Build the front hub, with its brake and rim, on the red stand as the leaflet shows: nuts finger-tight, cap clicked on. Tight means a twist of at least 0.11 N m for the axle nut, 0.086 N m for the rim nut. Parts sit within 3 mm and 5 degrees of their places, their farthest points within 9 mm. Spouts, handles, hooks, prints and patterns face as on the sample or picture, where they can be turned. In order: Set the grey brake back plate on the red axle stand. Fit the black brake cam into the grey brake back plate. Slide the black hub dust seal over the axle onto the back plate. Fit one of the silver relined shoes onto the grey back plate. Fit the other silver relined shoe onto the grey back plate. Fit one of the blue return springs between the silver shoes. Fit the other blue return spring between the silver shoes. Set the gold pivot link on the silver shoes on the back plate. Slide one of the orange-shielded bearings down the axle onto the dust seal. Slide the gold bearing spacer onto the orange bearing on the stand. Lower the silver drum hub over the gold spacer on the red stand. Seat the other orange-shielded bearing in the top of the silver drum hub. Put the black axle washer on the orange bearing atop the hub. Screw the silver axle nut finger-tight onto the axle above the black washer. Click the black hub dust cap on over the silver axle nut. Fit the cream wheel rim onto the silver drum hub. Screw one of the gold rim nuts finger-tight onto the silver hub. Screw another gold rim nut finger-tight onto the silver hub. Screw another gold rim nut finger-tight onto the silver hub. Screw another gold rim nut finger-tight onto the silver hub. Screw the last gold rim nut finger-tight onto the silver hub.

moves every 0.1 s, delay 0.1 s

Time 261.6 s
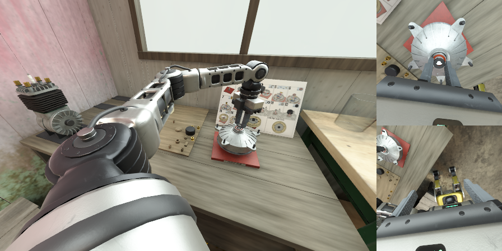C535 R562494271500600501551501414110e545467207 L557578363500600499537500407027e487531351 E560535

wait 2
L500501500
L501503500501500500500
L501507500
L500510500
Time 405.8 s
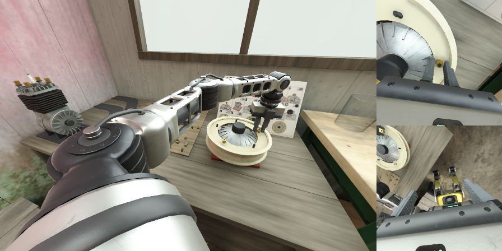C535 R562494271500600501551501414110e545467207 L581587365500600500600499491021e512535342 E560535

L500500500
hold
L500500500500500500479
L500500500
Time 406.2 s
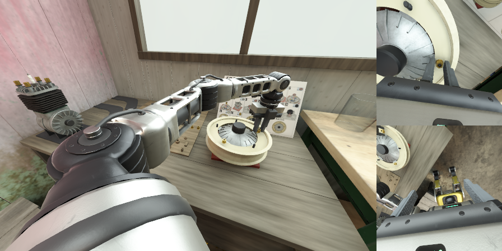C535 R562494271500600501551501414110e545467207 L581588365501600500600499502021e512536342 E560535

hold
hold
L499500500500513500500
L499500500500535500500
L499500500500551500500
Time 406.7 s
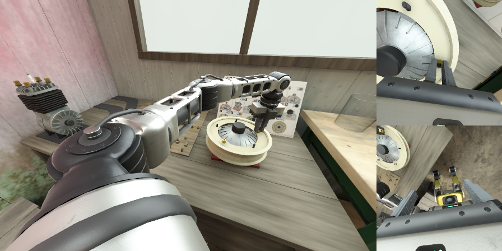C535 R562494271500600501551501414110e545467207 L581588365501600500600499500013e512536342 E560535

L499500500501556500500e500498501
L499500500501557500500
L499500500500558500500
L499500500500558500500
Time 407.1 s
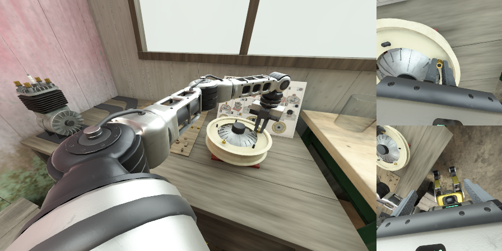C535 R562494271500600501551501414110e545466207 L581588365501600500568499427013e512536342 E560534

L499500500501557500500e499498501
L499500500501557500500
L499500501500558500500
L499500501500558500500
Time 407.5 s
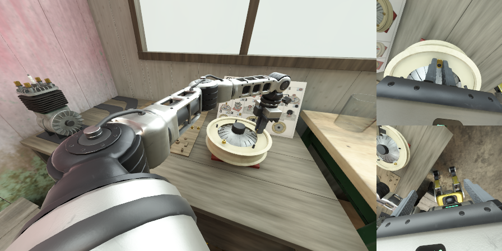C535 R562495271500600501551501414110e545466207 L581588365501600500491500400013e512536342 E560535

L499500501501557500500
L499500500501557500500e498498501
L499500501501557500500
L499500501500557500500
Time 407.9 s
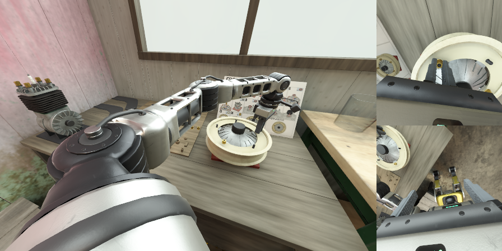C535 R562495271500600501551501414110e545466207 L581588365500600500427500432013e512536342 E560535

L499500501500557500500
Re500501500 L499500500501557499500e498498501
L500500500500557499500
L500500500500557499500
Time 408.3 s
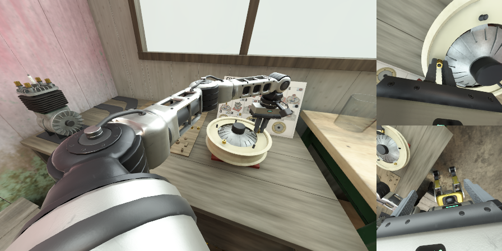C535 R562495271500600501551501414110e545466207 L581588365500600500402500519013e512536342 E560534

L500500500500557500500
L500500500500545500500
L500500500500523499500
hold
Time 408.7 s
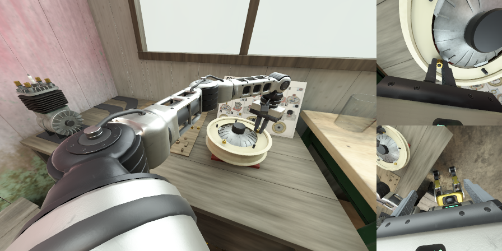C535 R562494271500600501551501414110e545466207 L581588365500600500443500582013e513536342 E560535

hold
L500500500500500500510
L500500500500500500508
L500500500500496500500
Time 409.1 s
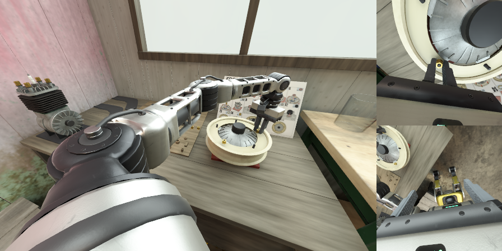C535 R562494271500600501551501414110e545466207 L581588365500600500448500585023e512536342 E560535

L500500500500476500500e498497501
L500500500500455500500
L500500500500445500500
L500500500500443500500
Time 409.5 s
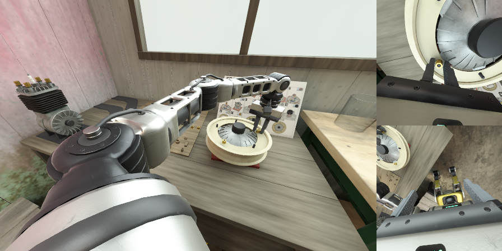C535 R562494271500600501551501414110e545466207 L581588365500600500423500564021e512535342 E560535

L500500500500443500500e499499501
L500500500499443500500
L500500500499443500500
L500500500500443500500
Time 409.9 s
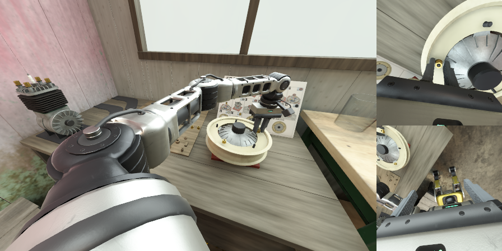C535 R562494271500600501551501414110e545467207 L581588365500600500401500486021e512536342 E560535

L500500500500443500500e499498501
L500500500500443500500
L500500500500443500500
L500500500499443500500
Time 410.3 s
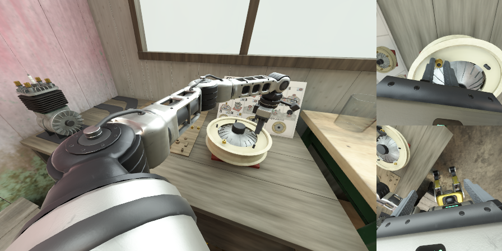C535 R562494271500600501551501414110e545466207 L581588365501600500444500417021e512536342 E560534

L500500500499442500500e501499500
Re500503501 L500500500500442500500
L501500500500443500500
L500500500499443500500e501499501
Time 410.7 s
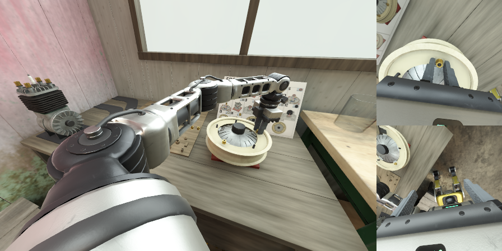C535 R562494271500600501551501414110e545466207 L581588365501600500525500403021e512536342 E560534

L500500500499443500500
L500500500500443500500
L500500500500443500500
L500500500499447500500e500498501
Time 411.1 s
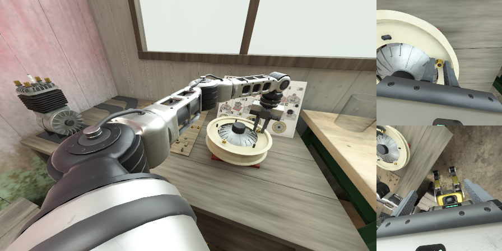C535 R562494271500600501551501414110e545467207 L581588365501600500588499453021e512536342 E560535

L499500500499466500500
L500500500500487500500
hold
L500500500500500500479
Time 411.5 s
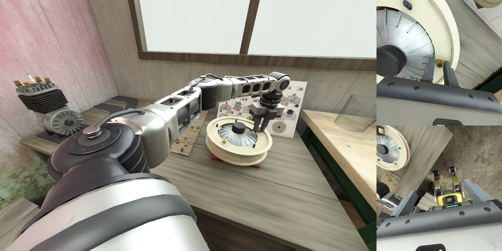C535 R562494271500600501551501414110e545467207 L581588365501600500600499503021e512535342 E560535

hold
hold
hold
L500500500500504500500
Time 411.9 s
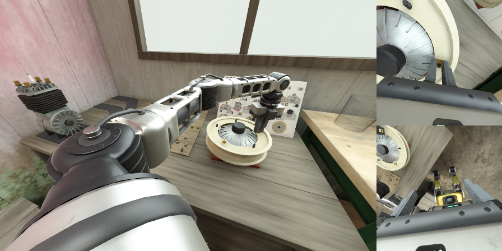C535 R562494271500600501551501414110e545467207 L581588365501600500600499503013e512535342 E560535

L500500500500521500500
L500500500500540500500
L499500500500550500500
L500500500501552500500
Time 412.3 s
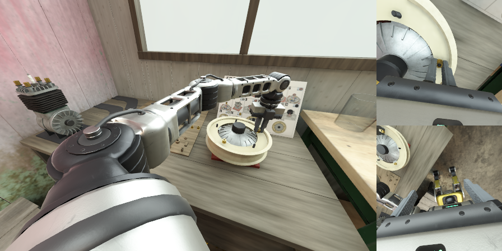C535 R562494271500600501551501414110e545467207 L581588365501600500596499473013e512536342 E560535

L500500500501552500500
L500500500500552500500e499498500
L500500500500552500500
L500500500501552500500
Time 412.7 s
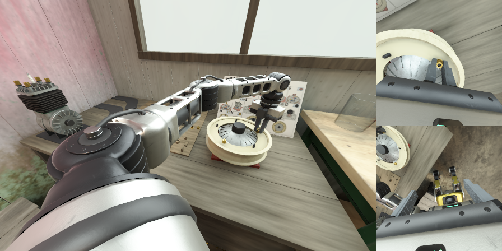C535 R562494271500600501551501414110e545467207 L581588365500600500551499414013e512536342 E560535

L500500500500552500500
L500500500500552499500
L500500500500552499500e498497502
L500500500500552500500
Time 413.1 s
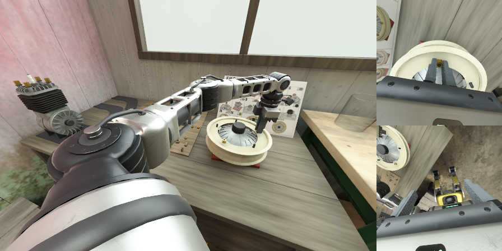C535 R562494271500600501551501414110e545467207 L581588365500600500478500402013e512536342 E560535

L500500500501552500500
L500500500501552500500
L500500500500552500500
L500500500500552500500
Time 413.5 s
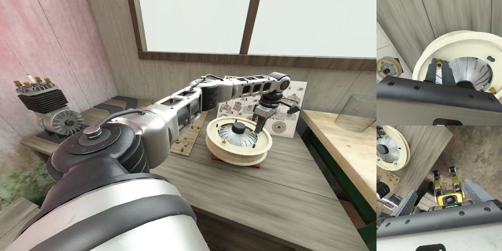C535 R562494271500600500551501414110e545466207 L581588365500600500417500445013e512536342 E560535

L500500500501552499500e498498502
L500500500500552499500
L500500500500552500500
L500500500501553500500
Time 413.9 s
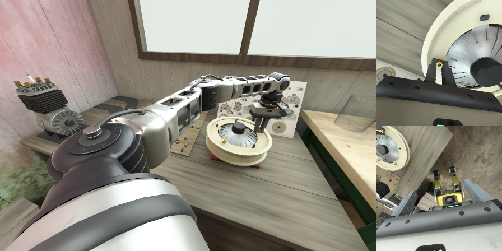C535 R562494271500600501551501414110e545466207 L581588365500600499402500517013e512536342 E560535

L499500500500553499500
L499500500500548499500e498498502
L499500500500530500500
L499500500500512500500
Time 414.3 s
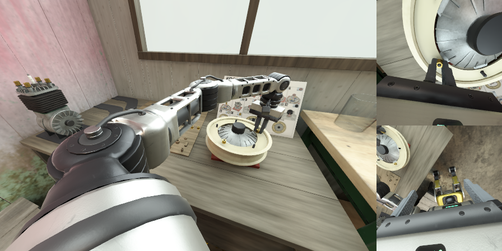C535 R562494271500600501551501414110e545466207 L581588365500600500434501575013e512536342 E560535

hold
hold
L499500500500499500510
L499500500500499500508
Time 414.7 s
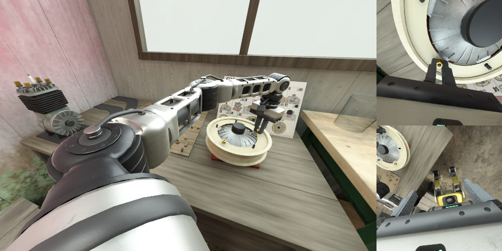C535 R562495271500600501551501414110e545466206 L581589365500600500449501586013e512536342 E560535

hold
hold
L501500500500496500500
L500500500500477500500
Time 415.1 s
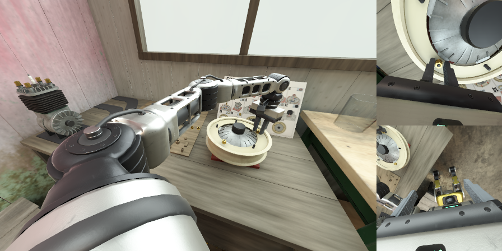C535 R562495271500600501551501414110e545466206 L581589365500600500448501586021e512536342 E560535

L500500500500456500500
L500500500500445500500
L500500500500443500500e500498501
L500500500500443500500
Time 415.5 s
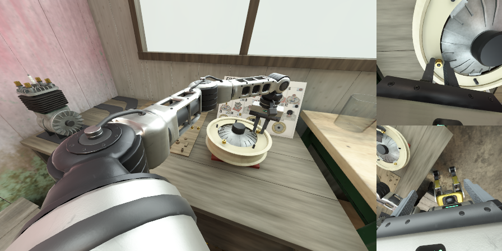C535 R562495271500600501551501414110e545466206 L581589365501600500417501556021e512537342 E560535

L500500500499443500500
L500500500499443500500
Re500501500 L500500500500442500500e500498500
L500500500500442500500
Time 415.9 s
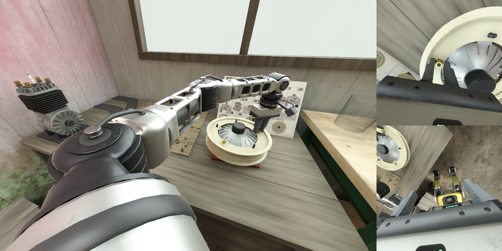C535 R562494271500600501551501414110e545466207 L581588365501600500406501467021e512536342 E560535

L500500500500443500500
L500500500499443500500
L500500500499443500500e501500500
L500500500499443500500
